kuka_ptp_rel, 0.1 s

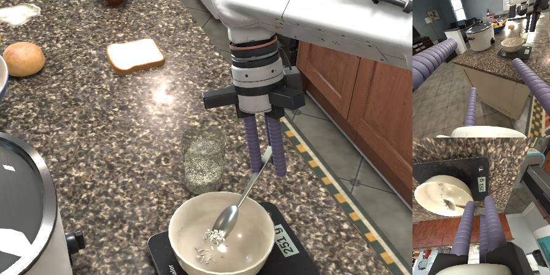R joints 115 -8 -69 84 110 -123 22, 574 -458 143, -5 35 -93, -74 -64 -20, 24. L joints 102 61 74 127 -2 12 87, 609 32 229, 57 -81 -12, -82 -57 0, 116. Torso joints 733. Camera 902 76 735, -29 -69 -66, -92 38 1

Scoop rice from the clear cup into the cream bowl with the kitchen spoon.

R: PTP_REL {A1 1.49, A2 3.39, A3 4.41, A4 -4.77, A5 -3.71, A6 -2.34, A7 8.32}
R: GRIP(0.0)
L: PTP_REL {A1 -0.21, A2 0.02, A3 0.11, A4 0.00, A5 -0.12, A6 0.00, A7 -0.01}
